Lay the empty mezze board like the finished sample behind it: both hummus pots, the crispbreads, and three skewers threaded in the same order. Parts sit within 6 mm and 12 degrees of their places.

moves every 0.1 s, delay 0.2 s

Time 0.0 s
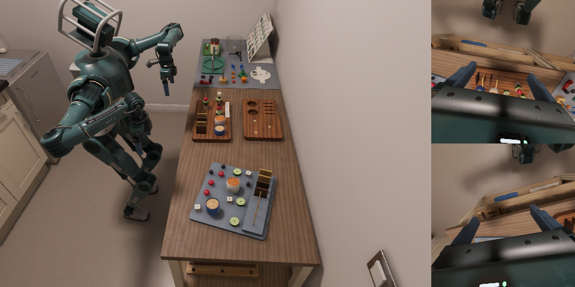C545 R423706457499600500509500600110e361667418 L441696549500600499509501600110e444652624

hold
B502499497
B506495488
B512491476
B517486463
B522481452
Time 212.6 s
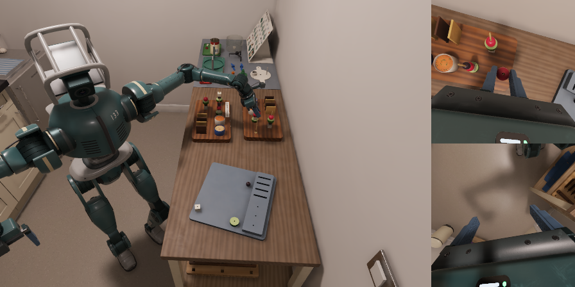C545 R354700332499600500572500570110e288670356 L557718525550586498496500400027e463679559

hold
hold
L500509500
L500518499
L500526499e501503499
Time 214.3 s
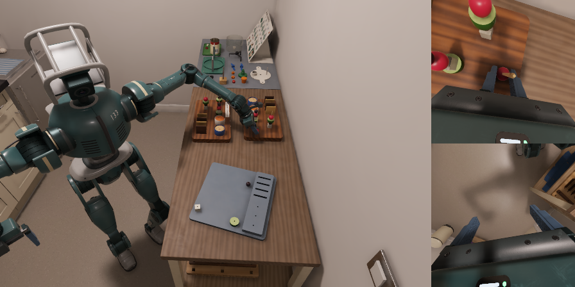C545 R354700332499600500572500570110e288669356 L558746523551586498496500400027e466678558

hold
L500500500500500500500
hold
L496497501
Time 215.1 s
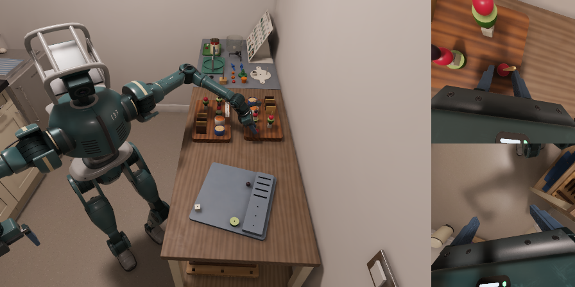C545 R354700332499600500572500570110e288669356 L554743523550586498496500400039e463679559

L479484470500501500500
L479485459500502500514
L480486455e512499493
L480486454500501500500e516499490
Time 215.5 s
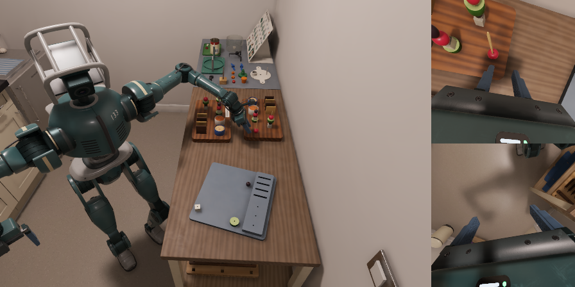C545 R354700332499600500572500570110e288669356 L545735514551586498495500400039e459679562

L480486454500501500500e519499487
L481487453500502500500
L482489452
L483492451500501501500
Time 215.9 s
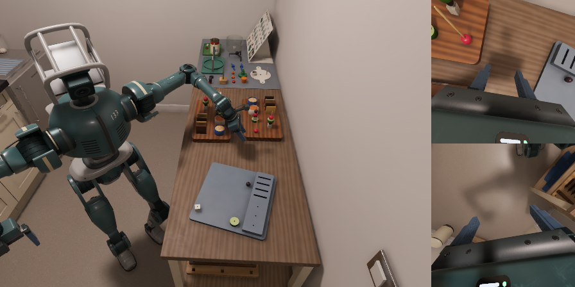C545 R354700332499600500572500570110e288669356 L536729493551586497494500400053e465679558

L486495449500502501500
L489499449
L492502449500502500500
L493505448
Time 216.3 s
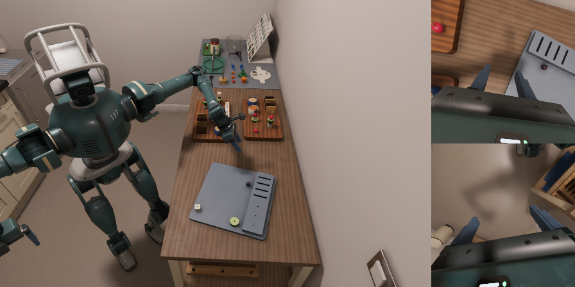C545 R354700332499600500572500570110e288669356 L529726471550586496491501400053e478675547

L495506447
L496507448500502500500e523494451
L496507449e518492453
L496507449499502500500
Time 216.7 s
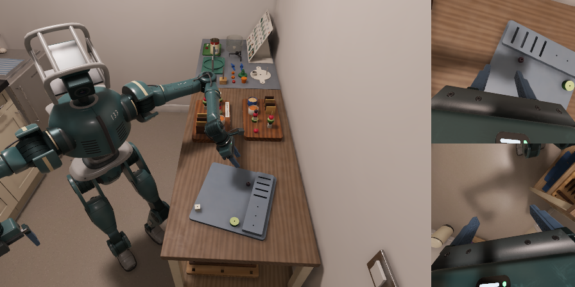C545 R354700332499600500572500570110e288669356 L527728449550587496490501401053e491673528

L496506448
L495506448500502500500
L495507448500502500500
L495508448
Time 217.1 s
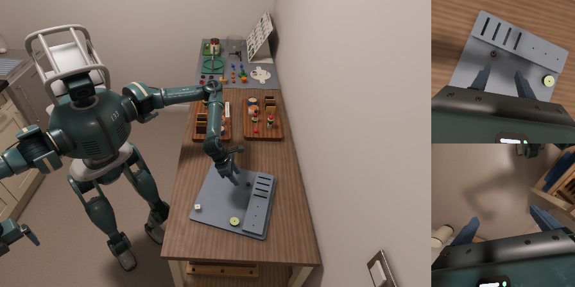C545 R354700332499600500572500570110e288670356 L525731426550587494487500401053e497671506

L496507448499502500500
L496508449
L496510450500502499500
L496513460
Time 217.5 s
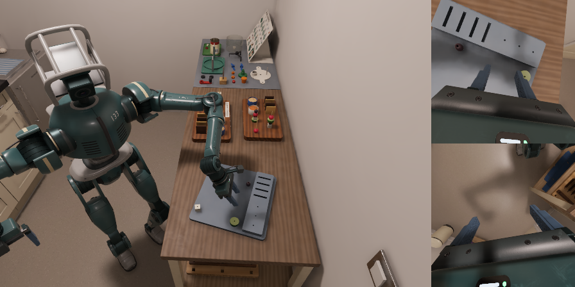C545 R354700332499600500572500570110e288670356 L523735403549587493485500401053e498672483

L498515475499501500500
L500512489
hold
L500501500
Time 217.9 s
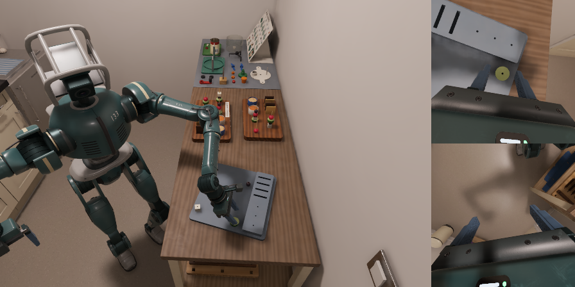C545 R354700332499600500572500570110e288670356 L521740388549587492483500401053e493676466

hold
hold
L501506500
L500511500500500500497
L500514500
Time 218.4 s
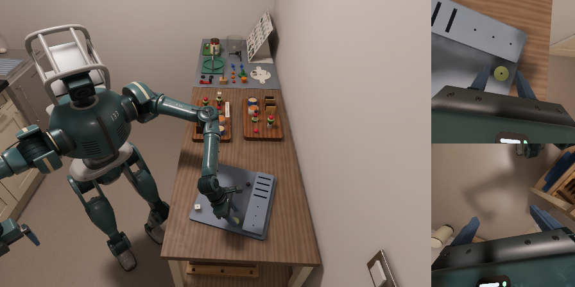C545 R354700332499600500572500570110e288670356 L521741388549587491483500401053e493677466

L500515500500500500497
L500514500
L499511500
L499506500
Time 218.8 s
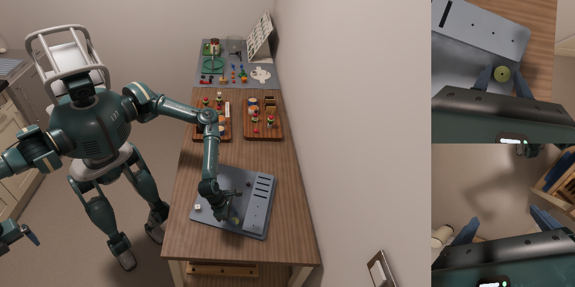C545 R354700332499600500572500570110e288670356 L521747388549587492483500401047e493680465

hold
hold
L500500500500500500497
hold
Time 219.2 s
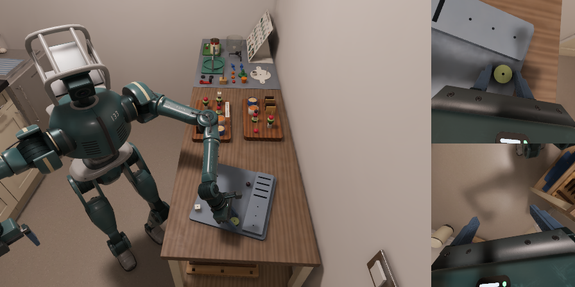C545 R354700332499600500572500570110e288670356 L521750388550586492483500401047e492682465

L500500500500500500497
hold
L500499500500500500497
hold
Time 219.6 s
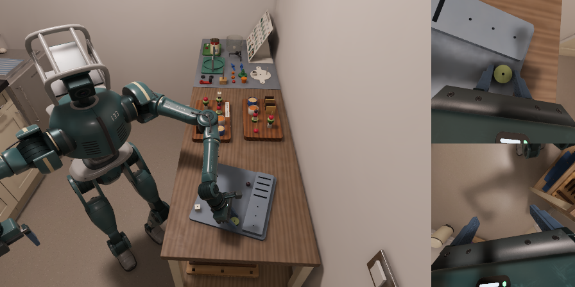C545 R354700332499600500572500570110e288670356 L521750388550586492483500401041e492682465

L500500500500500500497
hold
hold
hold
hold
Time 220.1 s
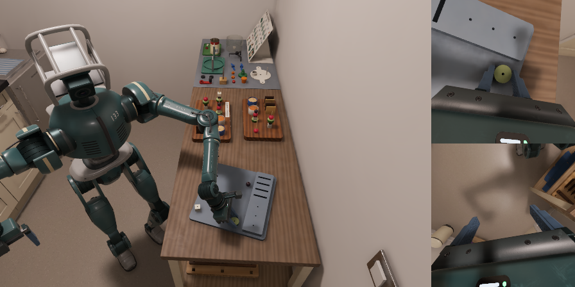C545 R354700332499600500572500570110e288670356 L521750388550586492483500401036e492682465

hold
L500500500500500500497
L500499500
L500490501
L501480503
L502474513
L505473525500499500500
L507476537
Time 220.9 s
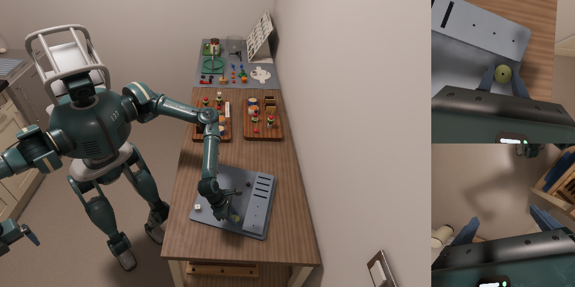C545 R354700332499600501572500570110e288670356 L521744389550586491483500401035e493679466

L508479545500499500500
L508484550501498500500
L508487551e504492548
Re500500500 L508490551500498500500e500492550
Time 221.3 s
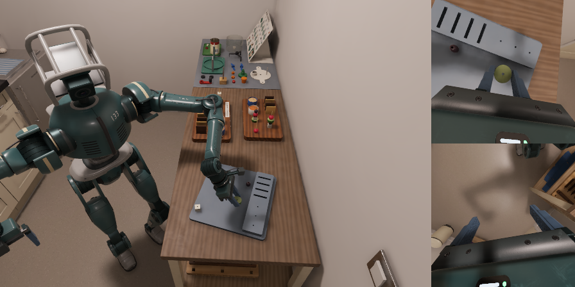C545 R354700332499600501572500570110e288670356 L524734406550586492484500401035e497674482

L508492552
L508493552501498501500
L509491551
L508493552500499500500
